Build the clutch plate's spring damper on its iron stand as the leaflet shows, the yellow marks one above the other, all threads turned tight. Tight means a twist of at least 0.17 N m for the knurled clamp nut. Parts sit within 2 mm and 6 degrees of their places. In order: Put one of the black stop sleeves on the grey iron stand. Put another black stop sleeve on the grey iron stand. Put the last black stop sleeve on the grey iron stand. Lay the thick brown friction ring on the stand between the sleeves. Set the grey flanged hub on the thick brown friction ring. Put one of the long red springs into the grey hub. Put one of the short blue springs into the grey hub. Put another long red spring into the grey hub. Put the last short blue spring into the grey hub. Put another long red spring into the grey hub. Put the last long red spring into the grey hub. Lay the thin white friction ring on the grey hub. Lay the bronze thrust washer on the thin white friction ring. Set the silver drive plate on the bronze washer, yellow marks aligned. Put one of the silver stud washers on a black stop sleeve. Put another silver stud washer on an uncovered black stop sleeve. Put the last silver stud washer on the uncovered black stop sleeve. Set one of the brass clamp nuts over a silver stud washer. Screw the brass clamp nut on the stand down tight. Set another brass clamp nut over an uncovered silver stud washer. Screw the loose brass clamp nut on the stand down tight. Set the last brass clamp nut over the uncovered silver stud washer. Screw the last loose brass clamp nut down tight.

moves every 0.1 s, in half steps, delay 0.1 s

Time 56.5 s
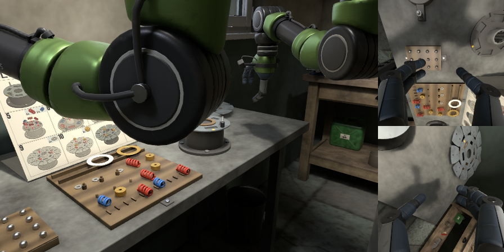C519 R553550492484579559480439576060t500461645i512538646m488538646e580512390 L405552362500600500433500574060t500539646i512462647m488462647e497512318

hold
hold
L475504509
L450508522
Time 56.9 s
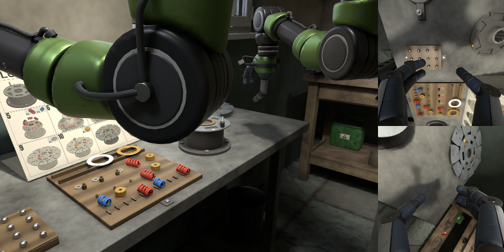C519 R554550492484579559480439576060t500461645i512538646m488538646e580512391 L406552362500600500433500574060t500539646i512462647m488462647e497512318

L417514537
L397518546
L383520551
L379520552
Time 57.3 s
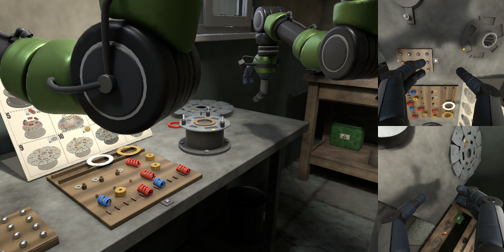C519 R554550492484579559480439576060t500461645i512538646m488538646e580512391 L395554367500600500433500574060t500539646i512462647m488462647e487510323

L379520552
L381522551
L390538548
L404554541
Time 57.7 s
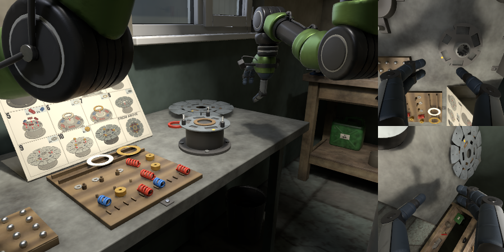C519 R554550492484579559480439576060t500461645i512538646m488538646e580512390 L376558375501600500433501574060t500539646i512462647m488462647e468503330

L436566529
L466566514
L491550505
L500528500
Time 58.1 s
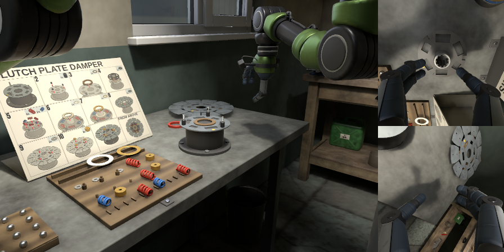C519 R553550492484579559480439576060t500461645i512538646m488538646e580512390 L363568381501600500433501574060t500539646i512462647m488462647e453494336

L503510500
hold
hold
hold
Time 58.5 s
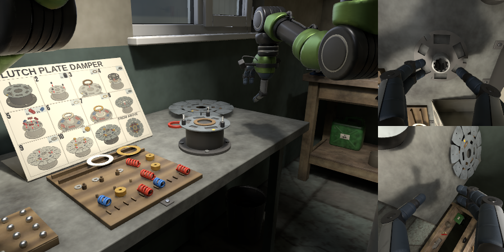C519 R554550492484579559480439576060t500461645i512538646m488538646e580512390 L363571381500600500433500574060t500539646i512462647m488462647e452494337

hold
L502516501
L502532501
L503542502
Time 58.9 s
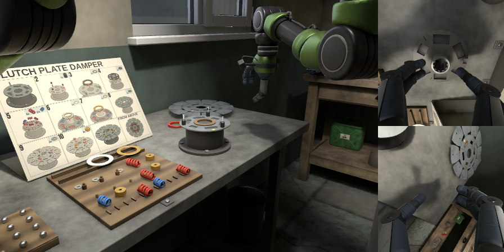C519 R554550492484579559480439576060t500461645i512538646m488538646e580512390 L362573381500600500433500574060t500539646i512462647m488462647e452493337

L502540501
L502530501
hold
L501506498
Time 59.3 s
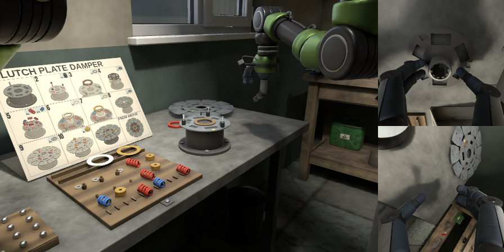C519 R554550492484579559480439576060t500461645i512538646m488538646e580512390 L362579382500600500433500574060t500539646i512462647m488462647e449491338

hold
hold
L503498500
hold
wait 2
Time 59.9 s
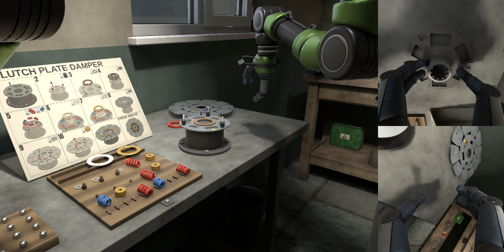C519 R554550492484579559480439576060t500461645i512538646m488538646e580512390 L362580382500600500433500574060t500539646i512462647m488462647e448490338

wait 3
Lt500495500i500505500m500505500
hold
Lt500495500i500505500m500505500
Lt500495500i500505500m500505500
Lt500495500i500505500m500505500
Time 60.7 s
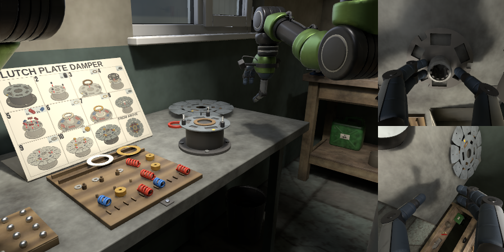C519 R554550492484579559480439576060t500461645i512538646m488538646e580512390 L362580382500600500433500574051t500535646i512467647m488466647e448490338

Lt500495500i500505500m500505500
Lt500495500i500505500m500506500
Lt500495500i500500499m500506500
L503496500t500499500i500501500m500501500
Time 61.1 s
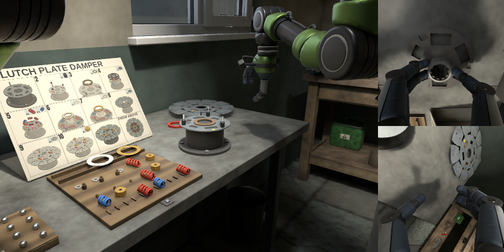C519 R554550492484579559480439576060t500461645i512538646m488538646e580512390 L362580382500600500433500574041t500529646i512471647m488471647e448490338

Lt500491497i500508498m500507498
Lt500484495i500514497m500513496
Lt500483494i500514496m500514496
L503480500i500514496m500514496
L503452500
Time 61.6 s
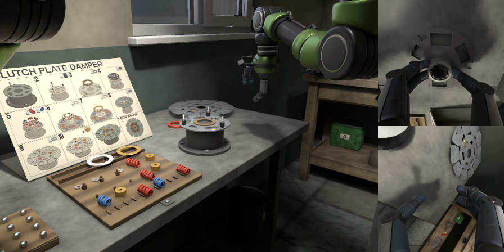C519 R553550492484579559480439576060t500461645i512538646m488538646e580512390 L362580382500600500433500574038t500527645i512472646m488472647e449490338

L506416502502502501500t500482494i500515496m500515496
L516384505502506501500t500480493i500517495m500517495
L542380518500514500500t500478492i500519495m500519494
L575398534500520500500t500477491i500520494
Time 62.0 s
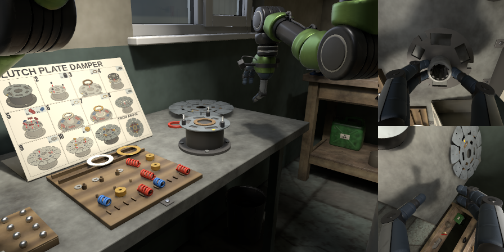C519 R553550492484579559480439576060t500461645i512538646m488538646e580512390 L363570382500600500433500575037t500526645i512472646m488472647e453494337

L604428549500524500500
L622456558500526500500
L628472563500528500500
L632482566498528499500
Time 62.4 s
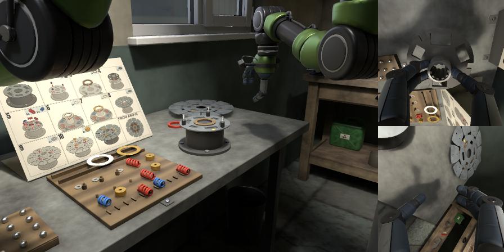C519 R554550492484579559480439576060t500461645i512538646m488538646e580512390 L376557389499600500442499582037t500526645i512472646m488473647e465501335

L633484564500528497500
L633486564501528498500
L633484564501528498500
L633484564500528500500
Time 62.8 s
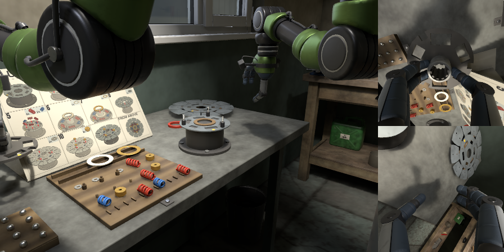C519 R554550492484579559480439576060t500461645i512538646m488538646e580512390 L397555399500600500456500590037t500526645i512472646m488472647e476506335

L633484564500528500500
L633486564500528500500
L632486566501528498500
L630484565501528498500
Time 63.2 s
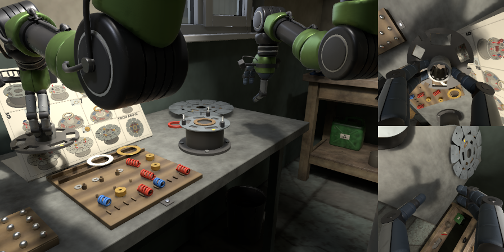C519 R554550492484579559480439576060t500461645i512538646m488538646e580512390 L418553410499600500470500595037t500526645i512472646m488473647e486509333

L631484563501528498500
L631484563501528498500
L633484564501528498500
L633484564500528500500
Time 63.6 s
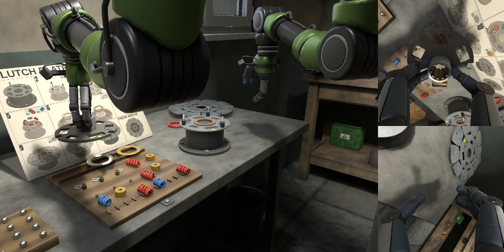C519 R554550492484579559480439576060t500461645i512538646m488538646e580512390 L439551420500600500485500599037t500526645i512472646m488472647e491510333

L633484564500528500500
L631484563500528500500
L631484563501528498500
L631484563501528498500
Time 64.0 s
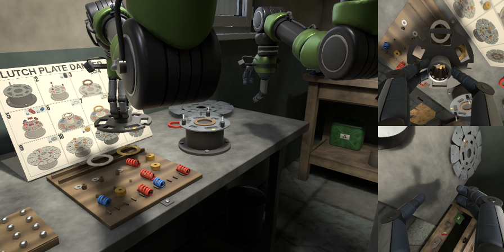C519 R554550492484579559480439576060t500461645i512538646m488538646e580512390 L460549431499600500501500600037t500526645i512472646m488473647e495509336

L631484563501528498500
L631486563501528498500
L619488556501526498500
L600490548501522498500
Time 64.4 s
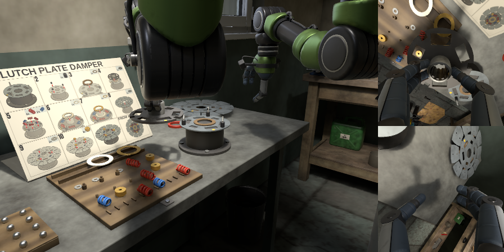C519 R554550492484579559480439576060t500461645i512538646m488538646e580512390 L480548441500600500516500599037t500526645i512472646m488472647e498508341

L571492533500516500500
L542494518
L521494506t500478492m500520493
hold
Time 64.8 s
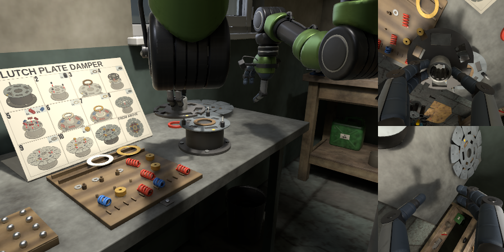C519 R554550492484579559480439576060t500461645i512538646m488538646e580512390 L494547448499600500526500596037t500526645i512472646m488473647e500507347

hold
hold
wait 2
L500496497
L498496496
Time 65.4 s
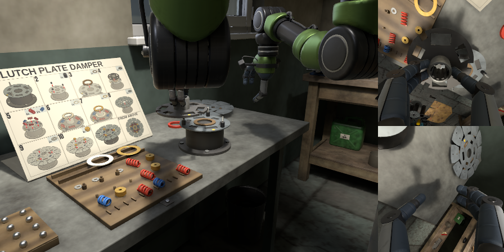C519 R554550492484579559480439576060t500461645i512538646m488538646e580512390 L495547449500600500527500596037t500526645i512472646m488473646e501507347

hold
hold
L499496494
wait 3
B500496500
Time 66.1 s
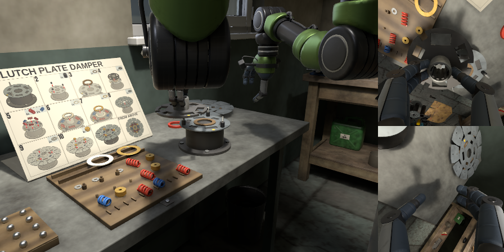C519 R554550492484579559480439576060t500461645i512538646m488538646e580512390 L494547448500600500527500596037t500526645i512472646m488473646e500507347

B500485500
B500470501
B499458502
B499453502
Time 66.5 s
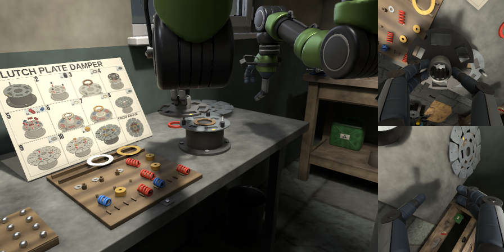C519 R555549494484579560480438576060t500461645i512538646m488538646e584512395 L496547450500600501527499596037t500526645i512472646m488473646e504507351

B499454501
L503496500 B500463501
B500478501
hold
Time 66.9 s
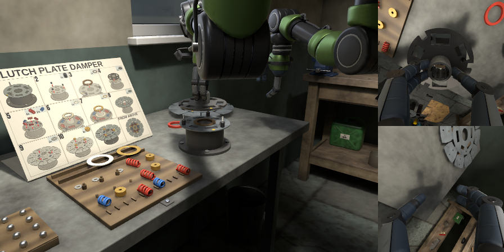C519 R571551511483579559480439577060t500461645i512538646m488538646e596512408 L512547467499600500526501597037t500526645i512472646m488473646e517507364

hold
L492494488501500498500
hold
hold
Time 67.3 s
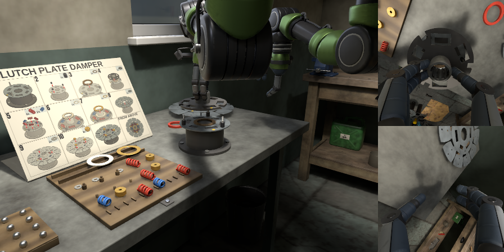C519 R569549510484579559479439576060t500461645i512538646m488538646e598512409 L510547466500600500526500597037t500526645i512472646m488473646e518507365

L511496509
hold
hold
hold
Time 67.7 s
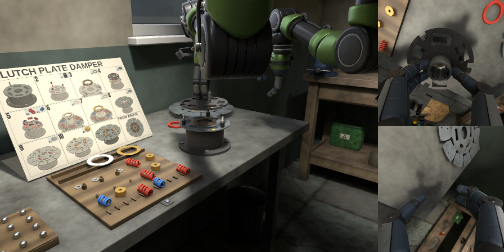C519 R571550511484579559479439576060t500461645i512538646m488538646e597512409 L512547467500600500526500597037t500526645i512472646m488473646e518507365

hold
hold
hold
hold
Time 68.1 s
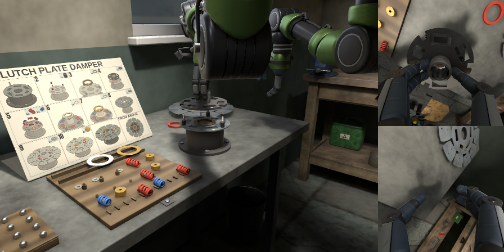C519 R570550511484579559479439576060t500461645i512538646m488538646e597512409 L511547467500600500526500597037t500526645i512472646m488473646e518507365

L505510497499500502500
L508522493497502503500
L509526492
L508518493
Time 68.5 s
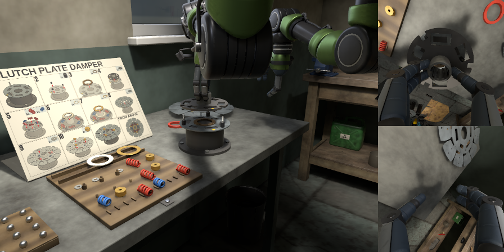C519 R570550511484579559479439576060t500461645i512538646m488538646e597512409 L512548467499600499526501596037t500526645i512472646m488473646e518507365

L505510497
L503504497
hold
hold
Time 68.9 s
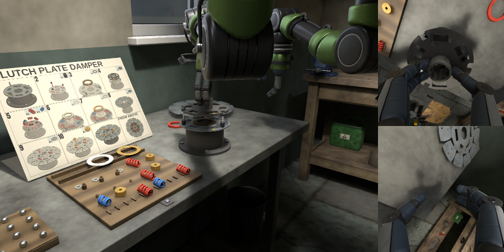C519 R570550511484579559479439576060t500461645i512538646m488538646e597512409 L513552466499600499527502596037t500526645i512472646m488473646e518507365

hold
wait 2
L500498497500502503500
L498502496
L499506494
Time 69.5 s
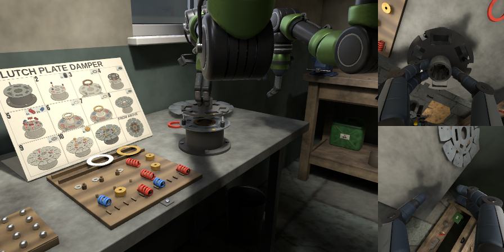C519 R570550511484579559479439576060t500461645i512538646m488538646e597512409 L512552466498600499527502596037t500526645i512472646m488473646e518507365

L499508494
L499510494
L500510497
L500510497
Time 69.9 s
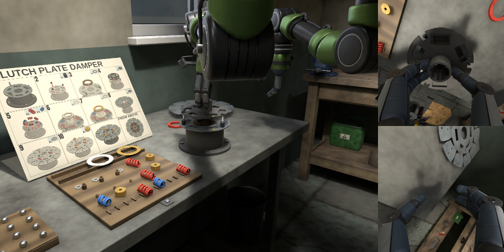C519 R570550511484579559479439576060t500461645i512538646m488538646e597512409 L512553466497600499528502596037t500526645i512472646m488473646e518507364

L500510497t500479493
L500510497
L500510497
L500510497
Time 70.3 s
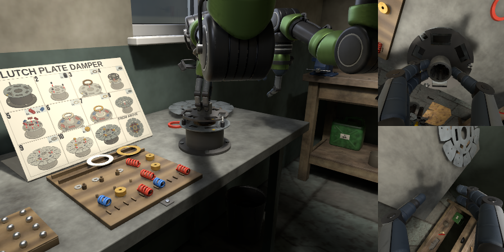C519 R570550511484579559479439576060t500461645i512538646m488538646e597512409 L512556466497600499528502596037t500526645i512472646m488473646e518507364

L501510496
L501510496
L501510496
L500510497
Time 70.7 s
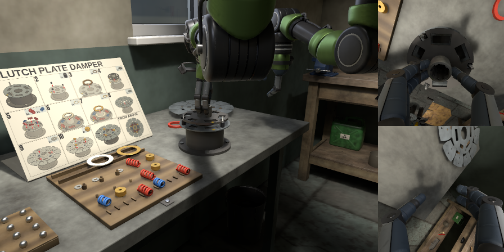C519 R570550511484579559479439576060t500461645i512538646m488538646e597512409 L512558466497600499528502596037t500526645i512472646m488473646e518507364

L500510497
L501510498
L503512497
L503508497
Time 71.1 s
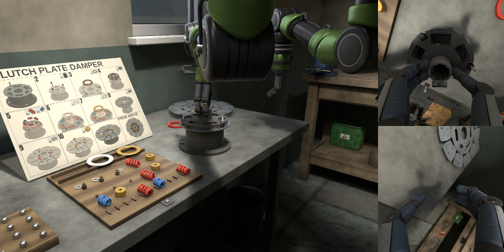C519 R570550511484579559479439576060t500461645i512538646m488538646e597512409 L512560466498600499528502596037t500526645i512472646m488473646e518507364

hold
hold
L500496497
hold
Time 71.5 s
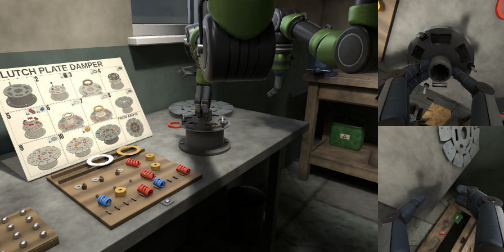C519 R570550511484579559479439576060t500461645i512538646m488538646e597512409 L512561466497600499528501596037t500526645i512472646m488473646e519507364

hold
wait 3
L501500496t500484495i500514496m500514496
L500498497t500495499i500504499m500504499
Lt500501500i500499500m500499500
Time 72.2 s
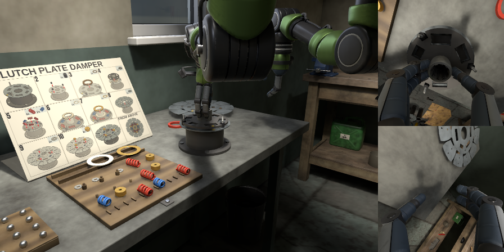C519 R570550511484579559479439576060t500461645i512538646m488538646e597512409 L512561466497600499528502596038t500527645i512472646m488473646e519507364

Lt500502500i500498500m500498500
Lt500503500i500497500m500497500
Lt500505500i500496500m500496500
Lt500506500i500496500m500495500
L501498496m500497500
Li500499500
